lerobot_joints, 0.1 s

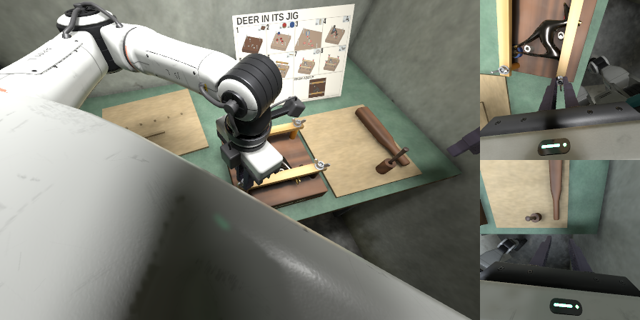R joints 100 24 -117 43 -67 83 -23, 630 -298 163, 0 0 -100, 61 -79 0, 44. L joints 79 40 -84 134 -97 95 70, 298 123 129, 0 0 -100, -40 -92 0, 16. Torso joints 365. Base. Head 31 59. Camera 128 35 539, 44 27 -86, 52 -86 0
{"right_j1.pos": 100.5, "right_j2.pos": 24.4, "right_j3.pos": -116.6, "right_j4.pos": 42.6, "right_j5.pos": -67.3, "right_j6.pos": 82.7, "right_j7.pos": -23.3, "right_grip.pos": 34, "left_j1.pos": 79.0, "left_j2.pos": 39.5, "left_j3.pos": -84.0, "left_j4.pos": 133.9, "left_j5.pos": -96.8, "left_j6.pos": 95.0, "left_j7.pos": 70.0, "left_grip.pos": 13, "t1.pos": 365.1, "forward.pos": 0.0, "left.pos": 0.0, "turn_left.pos": 0.0, "pan.pos": 31.0, "tilt.pos": 58.8}

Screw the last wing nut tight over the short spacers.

{"right_j1.pos": 100.4, "right_j2.pos": 24.3, "right_j3.pos": -116.6, "right_j4.pos": 42.4, "right_j5.pos": -67.3, "right_j6.pos": 82.7, "right_j7.pos": -23.4, "right_grip.pos": 34, "left_j1.pos": 78.7, "left_j2.pos": 39.6, "left_j3.pos": -84.6, "left_j4.pos": 133.7, "left_j5.pos": -97.6, "left_j6.pos": 94.6, "left_j7.pos": 64.0, "left_grip.pos": 0, "t1.pos": 365.2, "forward.pos": 0.0, "left.pos": 0.1, "turn_left.pos": 0.0, "pan.pos": 30.9, "tilt.pos": 58.8}
